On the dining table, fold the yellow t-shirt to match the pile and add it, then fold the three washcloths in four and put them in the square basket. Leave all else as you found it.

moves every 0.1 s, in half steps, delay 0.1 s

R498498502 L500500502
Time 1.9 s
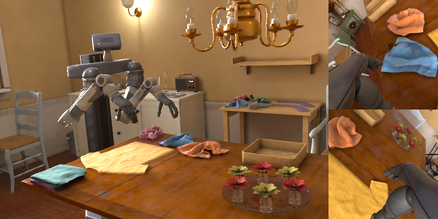C511 R442589674500600500585500447096t515488623i521606624m504606625r487607622l472604602e361588693 L494608764500600500415500553096t515512623i521394624m504394625r487393622l472396602e422610799

R477496494500508500500
R444494482500520500500
R423492476500526500500 L498498504
R419490474500528500500
R419490474500528500500
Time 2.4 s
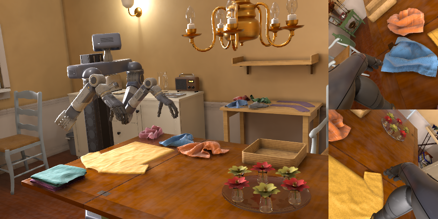C511 R430588669500600500576500435096t515488623i521606624m504606625r487607622l472604602e356590697 L494608764500600500415500553096t515512623i521394624m504394625r487393622l472396602e422610799

R421490472500528500500e459498526
R421490472498528502500
R419490474498528502500
R419490474500528500500
R421492474500526500500
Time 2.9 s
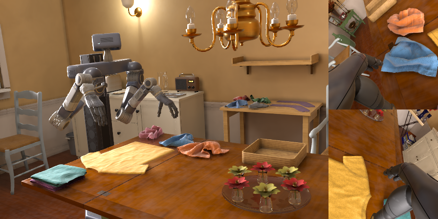C511 R408586661500600500555500417096t515488623i521606624m504606625r487607622l472604602e345590704 L494608764500600500415500553096t515512623i521394624m504394625r487393622l472396602e422610799

R421492472500526500500e470494523
R421490472500528502500
R419490474500528502500
R419490474498528500500
R419490474498528500500
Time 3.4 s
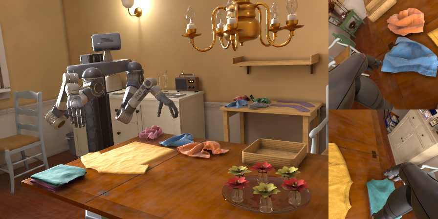C511 R386584652500600500532500405096t515488623i521606624m504606625r487607622l472604602e338589710 L494608764500600500415500553096t515512623i521394624m504394625r487393622l472396602e422610799

R421490474500528500500e493498509
R421490472500528500500e504504500
R421492472500528502500e511510493
R421492474498528502500e509504493
R421490474498528502500e509502491
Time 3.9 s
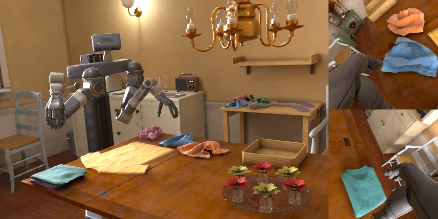C511 R363582644500600500505500400096t515488623i521606624m504606625r487607622l472604602e337590712 L494608764500600500415500553096t515512623i521394624m504394625r487393622l472396602e422610799

R419488474500528500500e514500484
R421490474500528500500e510494485
R444494480498520502500e501492492
R475496493498508502500
hold
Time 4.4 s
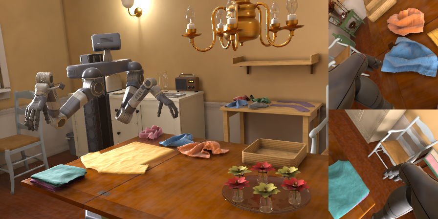C511 R345580637500600500483500402096t515488623i521606624m504606625r487607622l472604602e339589709 L494608764500600500415500553096t515512623i521394624m504394625r487393622l472396602e422610799

hold
R500498504
hold
hold
R499496506
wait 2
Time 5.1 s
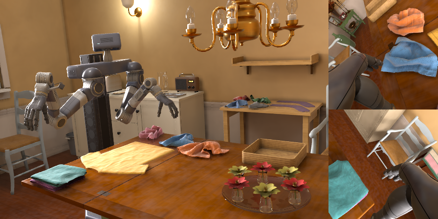C511 R345580637500600500483500401096t515488623i521606624m504606625r487607622l472604602e338589709 L494608764500600500415500553096t515512623i521394624m504394625r487393622l472396602e422610799

hold
B500497499
B499490498
B499480496
B498470494
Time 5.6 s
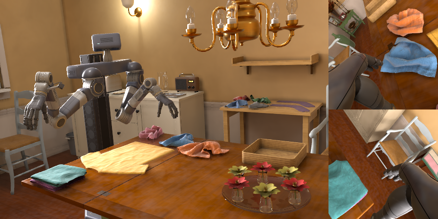C511 R344579637499600500483500402096t515488623i521606624m504606625r487607622l472604602e337589708 L493608763500600500415500553096t515512623i521394624m504394625r487393622l472396602e421610797

B498461492
B497454491
B496449490
B496445490
B496444489
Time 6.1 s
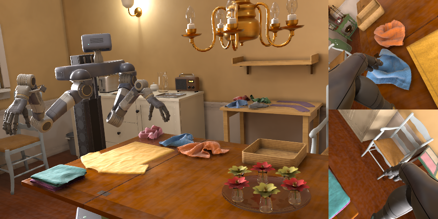C511 R325580620500600500479500402096t515488623i521606624m504606625r487607622l472604602e321589692 L478608741500600500417500556096t515512623i521394624m504394625r487393622l472396602e407610779

B496444489
B497446489
B497449490
B497455491
B497461492
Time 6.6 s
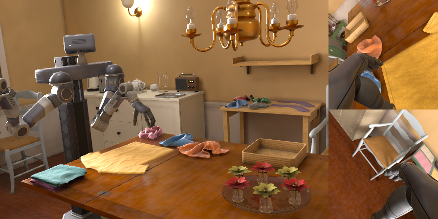C511 R298580598500600500475500403096t515488623i521606624m504606625r487607622l472604602e298589671 L457608713500600500419500559096t515512623i521394624m504394625r487393622l472396602e388610754

B498470494
B499479496
B500489498
L502500504
hold
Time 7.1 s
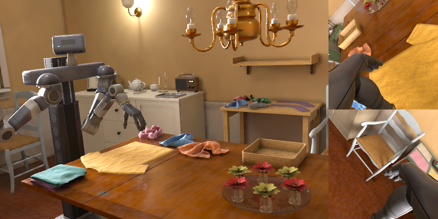C511 R285580588500600500473500404096t515488623i521606624m504606625r487607622l472604602e286589661 L446608700500600500421500561096t515512623i521394624m504394625r487393622l472396602e378610742

R500498504
hold
hold
hold
hold
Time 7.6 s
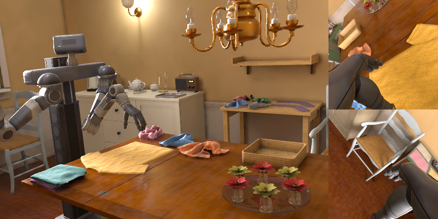C511 R286580588500600500473500404096t515488623i521606624m504606625r487607622l472604602e286589661 L446608700500600500421500561096t515512623i521394624m504394625r487393622l472396602e378610742

hold
R529504511500488500500t500504501i500496501m500496500r500496500l500497502 L508502503500508500500t500496501i500504501m500504500r500504500l500503502
R558512518498476500500t500512501i500488501m500488500r500488500l500491505 L516504502500516500500t500489501i500512501m500512500r500512500l500509505
R571514521498470500500t500511501i500487501m500488500r500488500 L520504502500520500500i500513501m500512500r500512500
R573514521498470500500t500513500i500488500m500488500r500488500l501491504 L520504500498520500500t500487500i500512500m500512500r500512500l501509504
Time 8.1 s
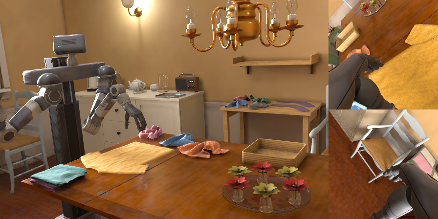C511 R292581590500600499482499402093t515493624i521600626m504602625r488602622l472601604e288592661 L448608700500600500424500566093t515507624i521400626m504399625r488398622l472399604e380610741

R571514521500472500500t500512500i500489500m500488500r500488500l501490503 L518504500498520500500t500488500i500511500m500512500r500512500l501510503
R569514521500472500500t500512500i500489500m500488500r500488500l501490502 L518504502500518500500t500487500i500511500m500512500r500512500l501510502
R569512521498470500500t500513500i500489500m500488500r500488500l500488501e513518505 L518504502500518500500t500487500i500511500m500512500r500512500l500512501
R569512521498470500500t500501500i500498500m500496500r500494500l500494500 L518504502500520500500t500499500i500502500m500504500r500506500l500506500
R569514521500472500500t501511499i500495499m500497499r500495500l500495500 L518504502500520500500t500488499i500505499m500503499r500505500l500505500
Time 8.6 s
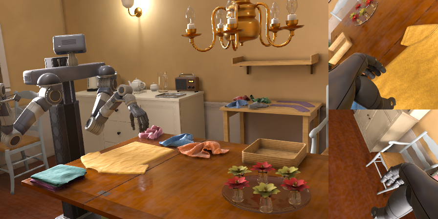C511 R312585595499600498511498401054t515512624i521581626m504582625r488582622l473584609e293598662 L453610700500600500438500578054t515488624i521419626m504418625r488418622l473416609e386609738

R569514521500472500500t500501500i500496500m500497500r500497500 L518502502498518500500t500499500i500504500m500503500r500503500
R569514521500470500500t500503500i500495500m500495500r500496500l500496500 L518504502498518500500t500497500i500505500m500505500r500504500l500504500
R569514521498470498500t499501500 L518504502500520500500t500499500
R569514521498472498500t500514498i500493499m500497499 L518504502500520500500t501486498i500506499
R569512521500472500500t502530492i500485497m500494498 L518504502500518500500t502470492i500515497m500506498
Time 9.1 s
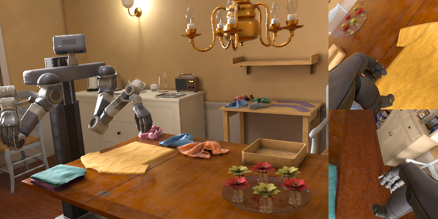C511 R331590601500600497538497408043t515517624i521575625m504576625r488576622l473577609e298603662 L458611700500600500454500589043t515483624i521425625m504424625r488424622l473423609e392608735

R569512521500472500500t500503500i500498500m500498500e514508495 L520504502500518500500t500497500i500502500m500502500
R569514521498472500500t500489502i500506501m500501501 L518504502500520500500t499511502i500495501m500500501
R569514521498470500500t499482504 L518504502498520500500e523488488
R569512521498470500500 L518504502498518500500
R569514521500472500500 L518504502500518500500
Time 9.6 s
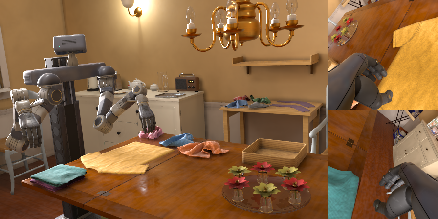C511 R350594606500600496562497421036t515522624i521573625m504574625r488575622l473577609e304606660 L464612699500600500471500596036t515478624i521427625m504426626r488425622l473423609e400606731

R569514521500472500500 L518504500500520500500
R569514521498472500500 L518504500500520500500
R569514521498472498500 L518504502500518500500
R569512521498470498500 L520502502498518498500
R567512521500470500500e518498484 L518502502498520500500
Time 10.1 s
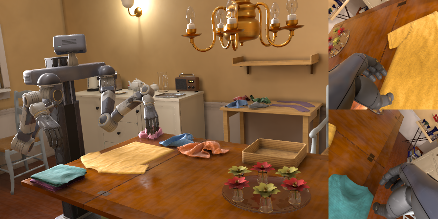C511 R370598611501600495581496441040t515519624i521574625m504574625r488575622l473577609e310608658 L469614699500600501489499599039t515480624i521426625m504426626r488425622l473423609e407604730

R566514519500472500500e518496484 L518504502500520500500
R568514519498472500500e524498483 L518504502500518500500
R569514521498472500500e526496483 L518504502500518500500
R569512521498472500500 L518504502500520500500
R569512521498472500500 L518504502500520500500
